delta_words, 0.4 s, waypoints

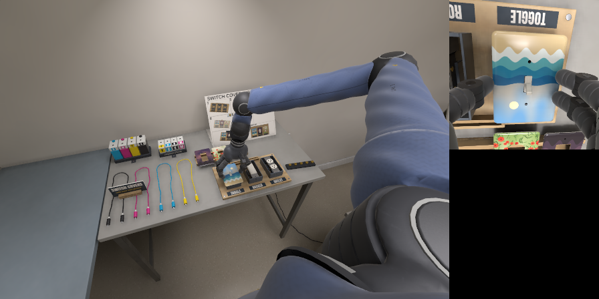R 33 707 593, -11 99 -3, -95 -11 -30, 75, tips 0 -49 176, 15 48 178, -15 48 178. Base. Head -32 43. Camera 1636, 0 69 73, 100 0 0

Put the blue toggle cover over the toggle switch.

R right 0 open 10t500496500i500505500m500505500 B500500500
